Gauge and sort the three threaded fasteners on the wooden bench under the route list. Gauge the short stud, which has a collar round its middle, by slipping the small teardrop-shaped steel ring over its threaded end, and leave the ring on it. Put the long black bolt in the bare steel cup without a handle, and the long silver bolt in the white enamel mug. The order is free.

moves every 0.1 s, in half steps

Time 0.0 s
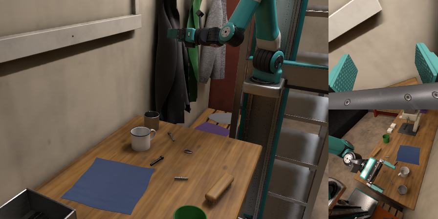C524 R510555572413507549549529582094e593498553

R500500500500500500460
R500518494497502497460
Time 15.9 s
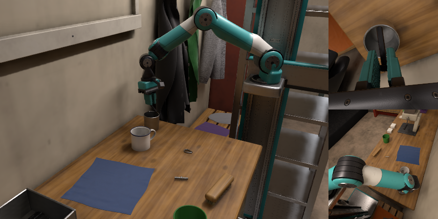C524 R486633562510599490433499425014e542536571

hold
R500500500
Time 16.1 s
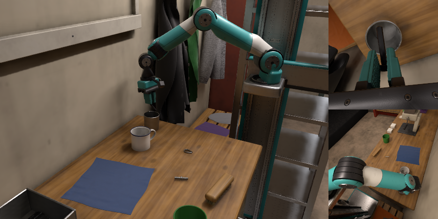C524 R485633563511599491435500424014e542537571

hold
R500502500501500503500
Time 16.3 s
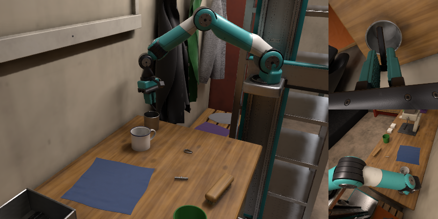C524 R485633563510599491435500424014e542537571

R503506499507500509500
R503510499515500517500
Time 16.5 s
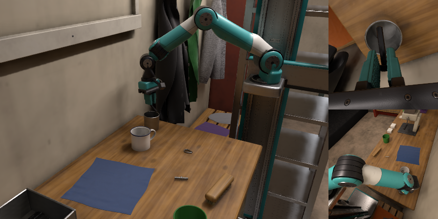C524 R486634563506600495435500424014e543536570

R501514498522502526500
R501520498526502532500
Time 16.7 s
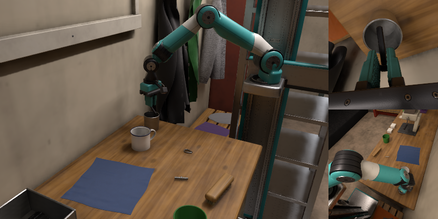C524 R486636563499600501435500424014e544533567

R503528497523500529500
R503538499518500520500
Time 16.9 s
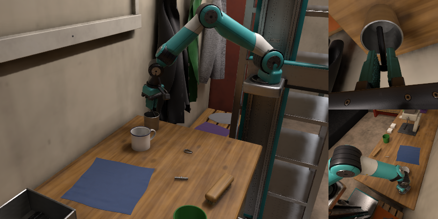C524 R486639563486598511435499424014e545532563

R503550499
R501556498503500503500
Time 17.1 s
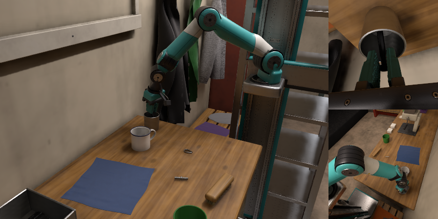C524 R486645563484598514434500424014e544535561

R500548500
R500534500
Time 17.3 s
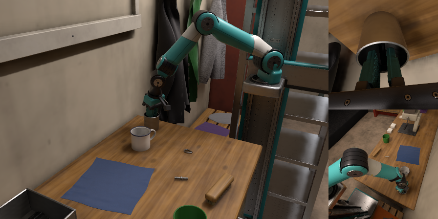C524 R486650563484598514435500424014e542539560

R500524500
R500522500
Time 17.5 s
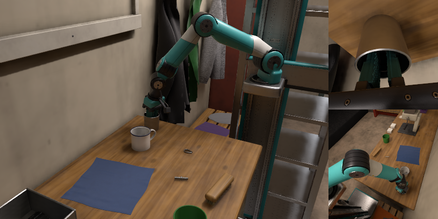C524 R486653563484598514435500424014e541541560

R500512500
hold
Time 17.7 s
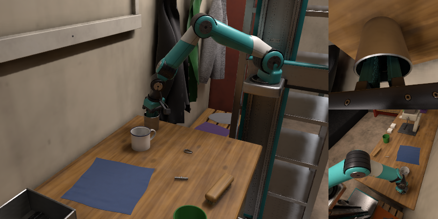C524 R486654563484598514435500424014e540542560

hold
R502500501500500500510
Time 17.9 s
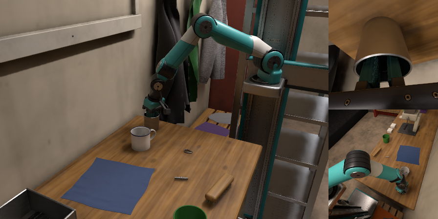C524 R486654563484598514435500424014e540542560

R502500501500500500506
R500500500
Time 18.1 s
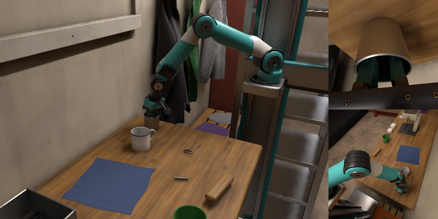C524 R486654563484598514435500424020e540542560

hold
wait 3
R500472500
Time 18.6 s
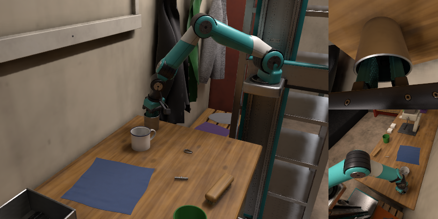C524 R486654563484598514435500424020e540542560

R504446495501496498500
R521448476506478491500
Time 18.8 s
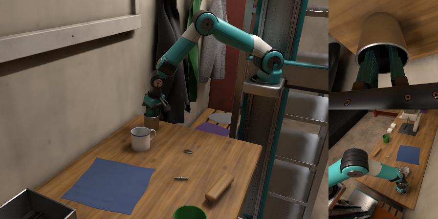C524 R486648562484598514435500424020e542538560

R540474454510458485500
R557496433513444479500
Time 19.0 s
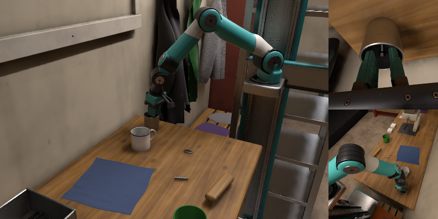C524 R490645558487598515447506415020e545535557

R566510421514436476528
R568520417514428471500
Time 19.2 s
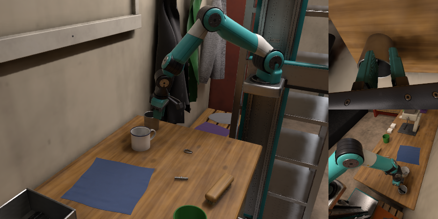C524 R497646549492598517469514406031e547534550

R568518422511422468500
R572518419510418465500
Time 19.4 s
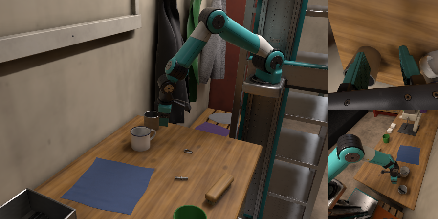C524 R504648541498598520499520402048e548535544

R573518415505418465500
R572520413503420465500
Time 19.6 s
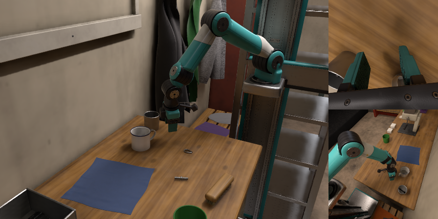C524 R512650532504597523531521407048e551537537

R569520420502424464500
R566520421499430465500
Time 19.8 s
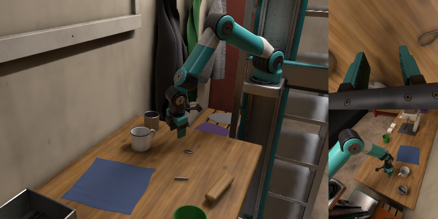C524 R519652523509596526558516420048e553539530

R560518427498438469500
R545514447499456476500
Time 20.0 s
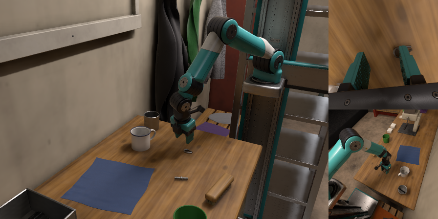C524 R526654515515595528577507437048e555542525

R529508466498472484500
R516504483497484490500
